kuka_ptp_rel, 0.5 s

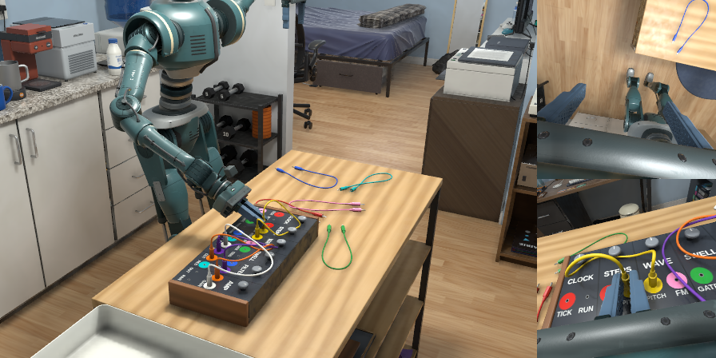R joints 32 55 -45 59 110 -12 -46, 620 -500 891, 87 7 -48, 7 -100 -1, 11. L joints -21 126 52 116 -49 96 -129, 331 252 1273, 0 0 -100, 0 -100 0, 110. Torso joints 484. Base. Camera 1294 -1695 1621, -44 80 -41, 88 48 1

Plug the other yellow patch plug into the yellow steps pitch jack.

R: PTP_REL {A1 0.09, A2 -1.37, A3 1.36, A4 -2.09, A5 0.46, A6 -2.17, A7 -2.56}
R: GRIP(0.0)
L: PTP_REL {A1 -0.08, A2 0.14, A3 0.02, A4 -0.10, A5 0.02, A6 -0.04, A7 -0.01}
